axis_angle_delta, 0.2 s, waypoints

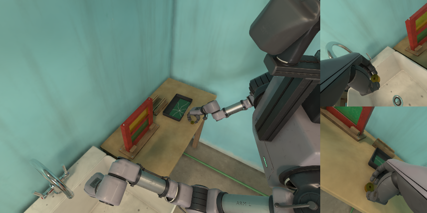R 244 -510 810, 0 0 -100, 90 -44 0, 28, tips 15 25 124, 22 68 126, 5 68 126, -11 40 66, -27 38 59. L 633 136 1083, 0 0 -100, -87 50 0, 19, tips 15 -32 124, 22 -67 126, 5 -66 125, -12 -43 56, -28 -40 51. Base. Camera 392 379 1828, 8 -70 -71, -99 -12 1

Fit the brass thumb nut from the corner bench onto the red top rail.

right position: 0.0 0.0 -1.2; rotation: -0.95 -0.30 -0.05 0.1; gripper: 1.9; thumb: 0.0 0.4 0.0; index: -0.1 -0.6 0.0; middle: 0.0 -0.6 0.0; ring: 0.0 0.0 0.0; little: 0.0 0.0 0.0
left position: 0.0 0.0 0.0; gripper: 0.4; thumb: 0.2 -2.0 -0.7; index: 0.0 1.2 -0.4; middle: -0.1 1.1 -0.4; ring: 0.0 0.0 0.0; little: 0.0 0.0 0.0
base: 0.0 0.0 0.0
